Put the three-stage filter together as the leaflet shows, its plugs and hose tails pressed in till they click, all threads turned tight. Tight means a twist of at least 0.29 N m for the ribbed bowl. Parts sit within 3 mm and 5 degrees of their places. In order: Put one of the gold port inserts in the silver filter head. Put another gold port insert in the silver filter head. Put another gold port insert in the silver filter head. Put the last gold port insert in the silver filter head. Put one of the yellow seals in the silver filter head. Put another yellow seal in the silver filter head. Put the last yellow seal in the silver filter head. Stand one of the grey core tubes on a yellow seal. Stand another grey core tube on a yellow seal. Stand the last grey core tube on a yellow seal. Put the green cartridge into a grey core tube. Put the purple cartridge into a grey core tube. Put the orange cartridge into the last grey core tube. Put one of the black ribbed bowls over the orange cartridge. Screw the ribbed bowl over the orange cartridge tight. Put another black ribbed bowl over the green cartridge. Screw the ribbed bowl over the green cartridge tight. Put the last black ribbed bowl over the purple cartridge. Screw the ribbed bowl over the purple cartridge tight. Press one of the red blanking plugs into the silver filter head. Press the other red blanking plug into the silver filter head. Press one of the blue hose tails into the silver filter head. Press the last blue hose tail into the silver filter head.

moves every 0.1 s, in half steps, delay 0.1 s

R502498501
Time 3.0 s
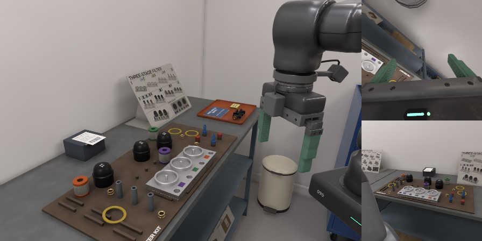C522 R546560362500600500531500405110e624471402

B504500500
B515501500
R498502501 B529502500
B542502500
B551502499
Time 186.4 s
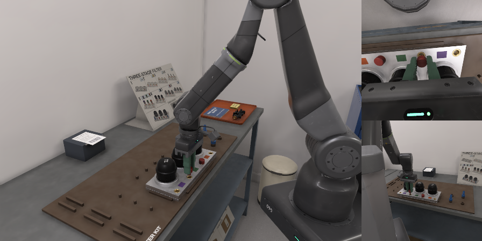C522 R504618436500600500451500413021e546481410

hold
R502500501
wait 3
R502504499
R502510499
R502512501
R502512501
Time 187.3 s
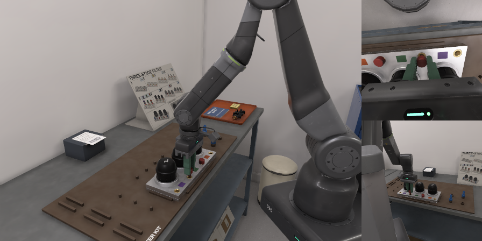C522 R504620436500600500451500413021e545482410

R502512499
R502512499
R502514501
R502516501
R502518501
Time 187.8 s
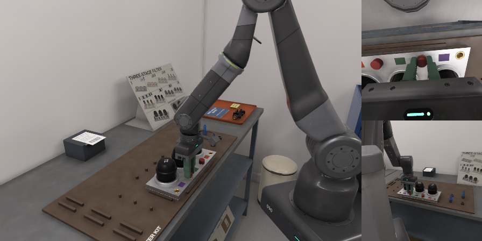C522 R504622436500600500451500413021e543483411

R502518501
R502512499
hold
R502506501
R502502501
R502498501
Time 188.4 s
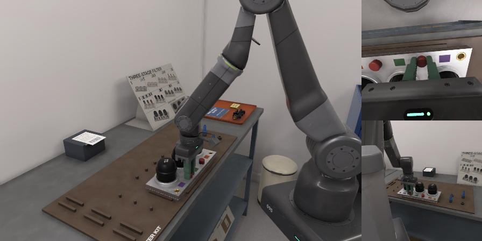C522 R504624436500600500451500413021e542484411

hold
R502496501
hold
hold
R502498499
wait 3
R502498499500500500514
hold
hold
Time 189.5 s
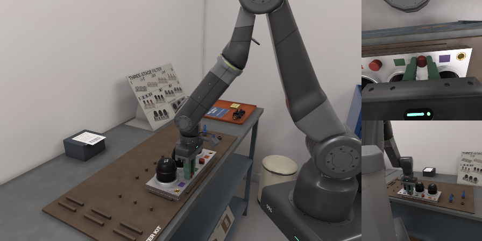C522 R504624436500600500451500413021e542484411

hold
R502490501
R502464501
R506438508500500500496
R515418529
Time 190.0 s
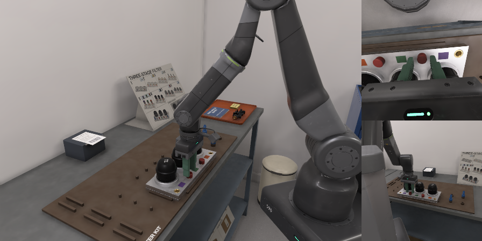C522 R505618436500600500451500413035e545482410

R524418555
R534438580
R541462597
R546480604
R547494607
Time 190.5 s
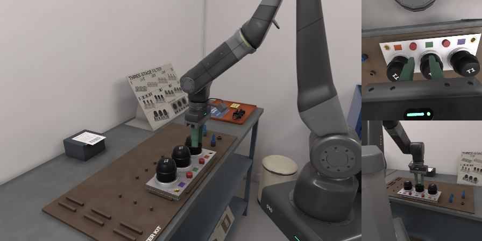C522 R513602456500600499451499413031e561475414

R547502607
R547506607
R547508607
R545514606
R542528601
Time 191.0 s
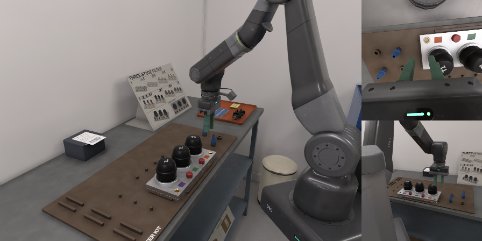C522 R526602486500600499451499413031e562478429

R536542585
R523552552
R512546524
R504524507
hold
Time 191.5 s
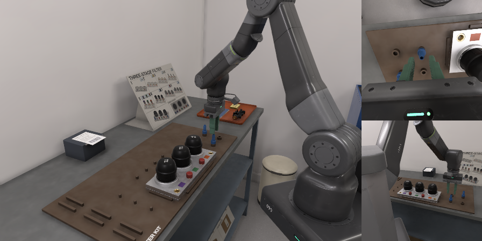C522 R533613502500600499451499413031e559486445

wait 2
R501500498
hold
R499500496
hold
R501500498
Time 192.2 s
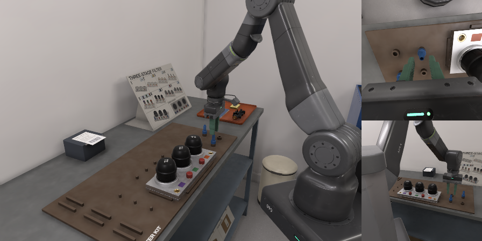C522 R532614502500600500451500413031e558486445

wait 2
R501516498
R501534498
R500536500
R500528500
R501518498
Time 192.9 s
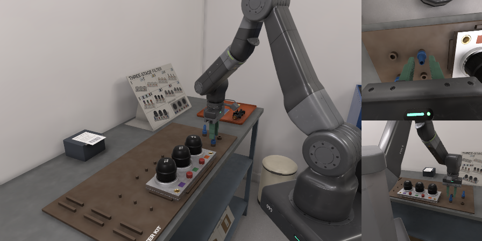C522 R532620502500600500451500413031e556489448

R501510498
hold
R501502498
R501500498500498500470
hold
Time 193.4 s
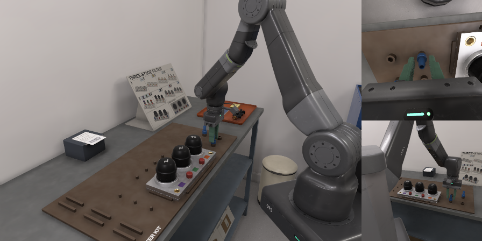C522 R532623502500600500451500413031e554491450

hold
hold
hold
hold
hold
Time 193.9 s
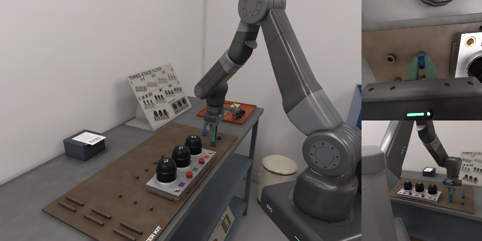C522 R532623502500600500452500412012e554491450

hold
R501476496
R499456489
R493454459
R486462423
R479474405
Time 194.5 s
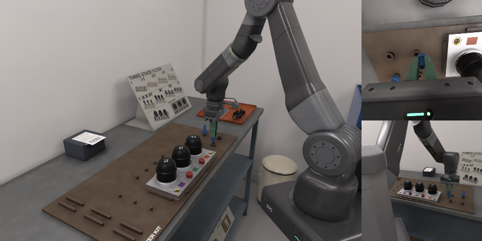C522 R531615496500600500452500412012e557486444

R479490405
R486508425
R493518452
R496514478
hold
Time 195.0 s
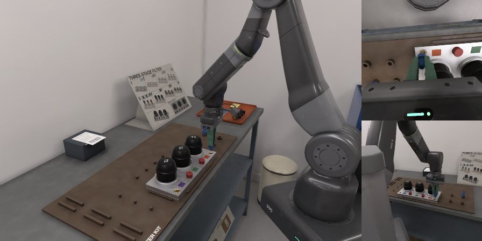C522 R527615477500600500452500412012e557481431

hold
hold
hold
R501506496
R501512496
R501514498
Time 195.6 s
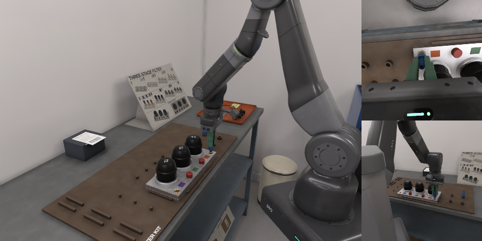C522 R527616476500600500452500412012e556482432

R501512498
R502510499
R502512499
R501512498
R501512498
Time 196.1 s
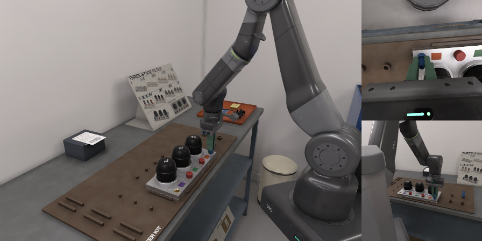C522 R527620476500600500452500412012e554483434

R501514498
R501520498
R501522498
hold
R501512498
R501504498
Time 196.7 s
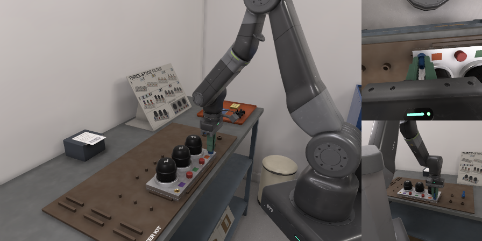C522 R527621476500600500452500412012e553484434

R501500498
R501498498
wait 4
R501496498
hold
hold
R501498498
hold
hold
hold
R501498498500500500516
hold
hold
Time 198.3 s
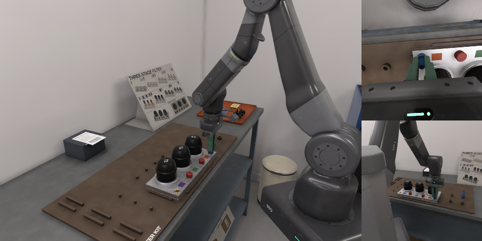C522 R527621476500600500452500412012e553484434

hold
hold
hold
R502488499
R502458499
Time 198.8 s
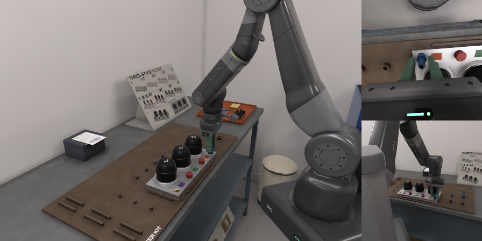C522 R527620476500600500452500412028e553484434

R500428506
R501406527502500501503
R498410558
R497444593
R496484617
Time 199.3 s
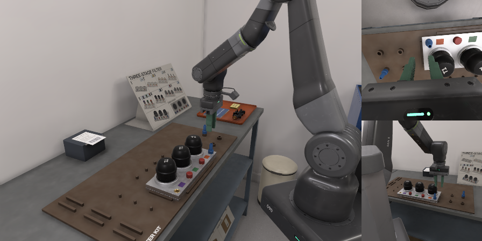C522 R526600486500600501452500412028e563478428

R496514626
R496530624500502500500
R497538620
R497546605
R498554572
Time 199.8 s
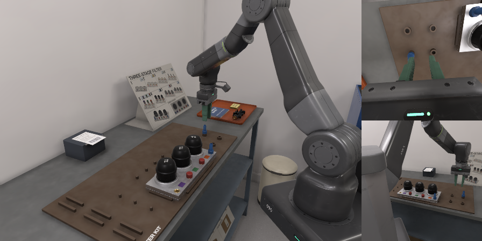C522 R525606520500600499451500413031e557489450

R500548537
R501526513
R499506502
hold
hold
R499518498
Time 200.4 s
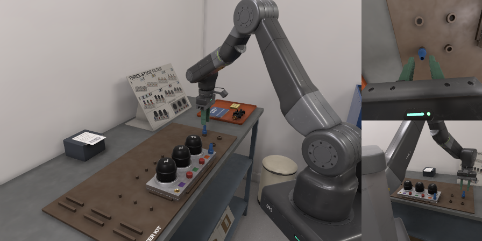C522 R525613527500600500451500413031e553498459

R499536498
R499536498
R501528498
R501518498
R501512498
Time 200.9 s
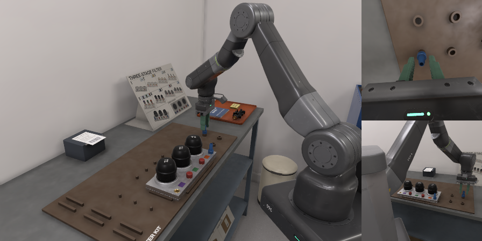C522 R525621527500600500451500413031e551501462

hold
hold
R501498498500500500469
hold
hold
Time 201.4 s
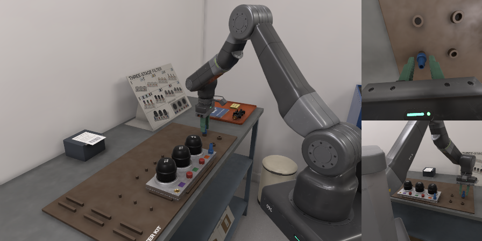C522 R525623527500600500451500413031e551502463

hold
hold
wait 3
R501472496
R503442490
R509424461
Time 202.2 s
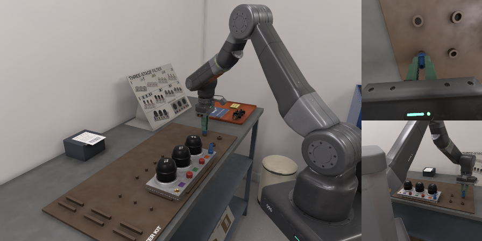C522 R525621527500600500451500413012e551501462

R513424431
R514442404
R513468387
R507486377
R502494376
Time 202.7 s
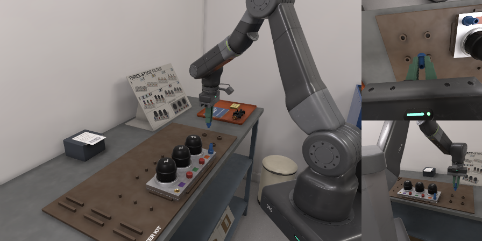C522 R528604507500600501451500413012e559485444

R493498378
R487500378
R480502378
R473500380
R467500383
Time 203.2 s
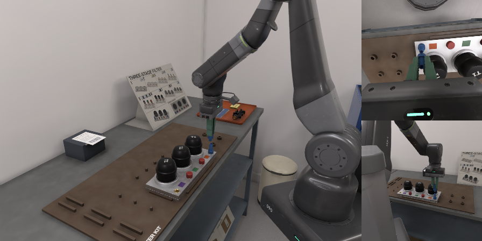C522 R525604473500600501451501413012e563477424

R458500384
R451500386
R446500389
R439502393
R431506398
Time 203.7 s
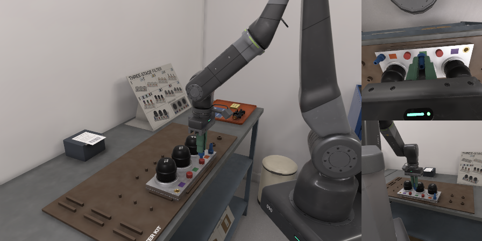C522 R513604442500600501451501413012e562474409

R428518403
R431532414
R448544442
R471548469
R489530489
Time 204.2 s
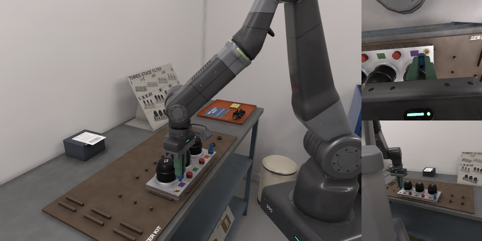C522 R496611418501600501451501413012e549479400

R497510497
hold
hold
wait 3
R504500501
hold
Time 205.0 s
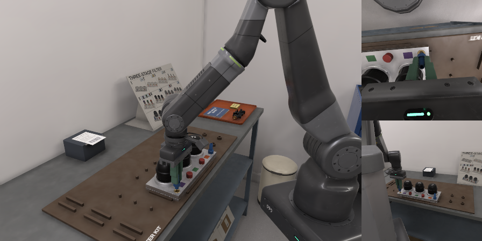C522 R494615417500600500451500413012e545481400

R502498501
hold
hold
R502506501
R502512501
R500512500
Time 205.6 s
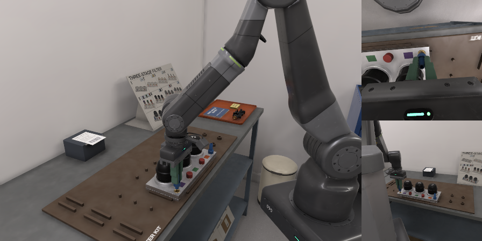C522 R494616417500600500451500413012e545481400

R501510498
R502510499
R502512499
R502512501
R502512501
